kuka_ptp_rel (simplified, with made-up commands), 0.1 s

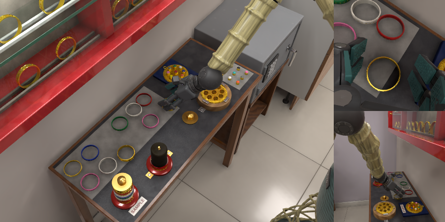R joints 127 38 25 119 34 38 111, 784 -260 48, 68 2 -73, 3 -100 0, 80. Torso joints 594. Base. Camera 479 608 1193, 20 -56 -80, -94 -34 0

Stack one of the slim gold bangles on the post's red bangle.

PTP_REL {A1 -0.68, A2 0.09, A3 0.24, A4 -0.12, A5 -0.59, A6 0.27, A7 0.29}
